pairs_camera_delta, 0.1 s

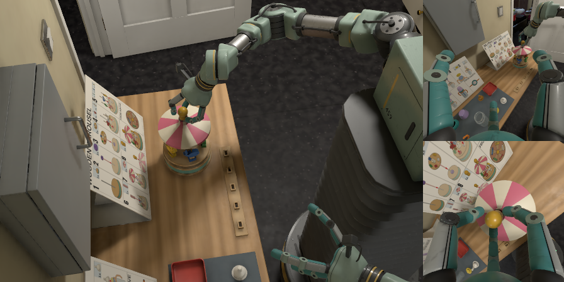R -88 -90 1466, -44 49 75, 87 1 50, 39, tips 0 -28 147, 24 14 147, -23 13 146. L 180 216 1006, -77 -33 54, 48 -86 17, 142, tips 0 82 147, 71 -41 147, -71 -41 147. Base. Camera 1406, -2 -57 -82

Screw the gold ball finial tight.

R: position x=+0 y=-1 z=+0 rotation rx=+4.0 ry=+2.1 rz=-14.9 grip=-1 thumb thumb_x=+0 thumb_y=+1 thumb_z=+0 index index_x=-1 index_y=-1 index_z=+0 middle middle_x=+0 middle_y=+0 middle_z=+0 | L: position x=+0 y=+0 z=+0 | base forward=+0 left=+0 turn_left=+0.0
